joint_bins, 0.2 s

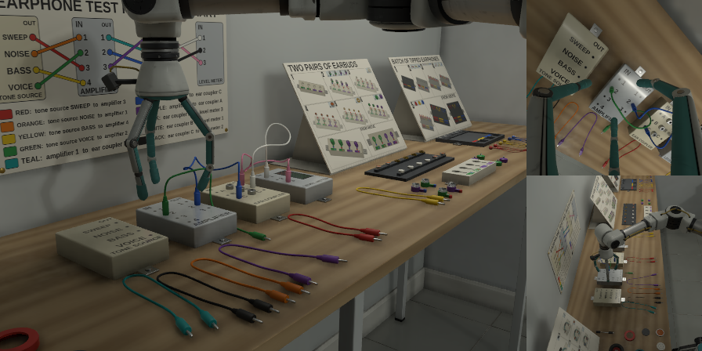R joints 105 35 -98 72 97 -88 117, 735 -272 87, 0 0 -100, 17 -99 0, 99, tips 0 -56 200, 48 28 200, -48 28 199. Torso joints 259. Base. Camera 67 282 318, 62 -75 -25, -77 -64 0

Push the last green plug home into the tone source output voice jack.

129 128 129 128 128 126 128 145 128 128 128 128 128 128 128 128 128 128 128 128 128
